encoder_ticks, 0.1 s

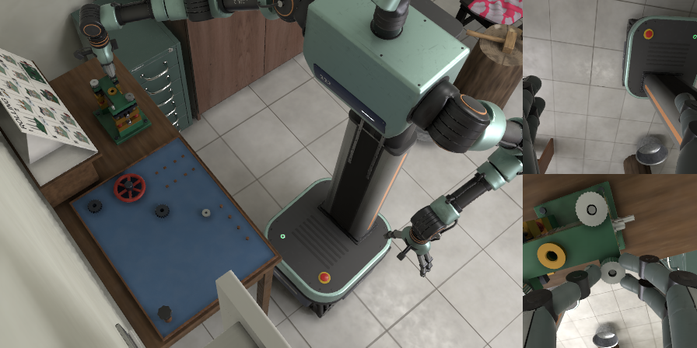R joints 18 56 46 53 -82 73, 390 -704 981, 0 1 -100, -32 -95 0, 17, tips 0 -17 145, 12 17 146, -12 17 146. L joints -57 21 118 13 -60 101, 92 309 836, 0 0 -100, 0 -100 0, 126, tips 0 75 145, 12 -74 147, -12 -74 147. Torso joints 893. Base. Camera 825 413 2446, -33 -32 -89, -73 68 2
2250,2687,2570,2654,1120,2878,17,0,-17,145,12,17,146,-12,17,146,1404,2290,3387,2200,1365,3200,126,0,75,145,12,-74,147,-12,-74,147,893,0,0,2048

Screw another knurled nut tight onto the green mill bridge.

2252,2685,2569,2651,1120,3214,2,0,-11,143,12,12,145,-12,12,144,1404,2291,3386,2201,1366,3200,126,0,75,145,12,-74,147,-12,-74,147,893,0,0,2048
